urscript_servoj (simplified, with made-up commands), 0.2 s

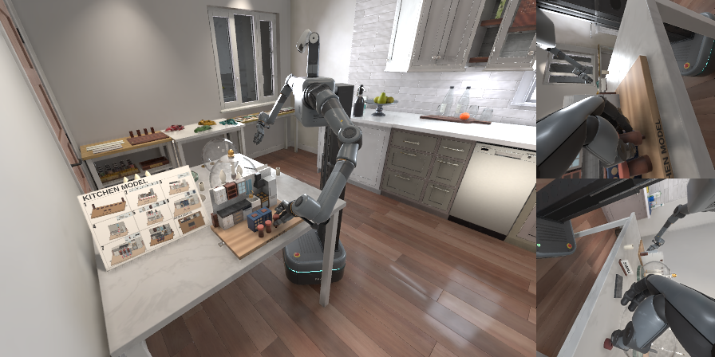R joints -2 100 -55 102 1 44 -12, 398 -388 987, 62 18 -77, -29 96 0, 44, tips 17 16 124, 26 77 125, 6 77 125, -13 40 67. L joints -25 61 -4 56 -43 78 -7, 316 548 916, 68 -14 -72, 21 98 1, 15, tips 16 -31 123, 25 -63 124, 6 -61 124, -14 -43 56. Torso joints 831. Base. Camera 372 1336 1524, -3 -89 -45, -100 6 -5
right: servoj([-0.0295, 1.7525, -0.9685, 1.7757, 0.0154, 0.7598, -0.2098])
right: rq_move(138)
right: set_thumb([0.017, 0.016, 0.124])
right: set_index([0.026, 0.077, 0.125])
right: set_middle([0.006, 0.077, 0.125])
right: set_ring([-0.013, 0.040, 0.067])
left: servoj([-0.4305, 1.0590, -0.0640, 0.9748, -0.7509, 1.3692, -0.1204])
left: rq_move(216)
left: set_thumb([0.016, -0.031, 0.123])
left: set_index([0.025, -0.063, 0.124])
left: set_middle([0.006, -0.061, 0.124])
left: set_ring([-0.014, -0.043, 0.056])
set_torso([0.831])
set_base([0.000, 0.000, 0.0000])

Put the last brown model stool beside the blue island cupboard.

right: set_thumb([0.017, 0.017, 0.124])
right: set_ring([-0.013, 0.040, 0.066])
left: servoj([-0.4219, 1.0547, -0.0712, 0.9640, -0.7531, 1.3699, -0.1258])
left: rq_move(255)
left: set_thumb([0.019, -0.045, 0.119])
left: set_index([0.024, -0.053, 0.121])
left: set_middle([0.006, -0.055, 0.121])
left: set_ring([-0.013, -0.043, 0.056])
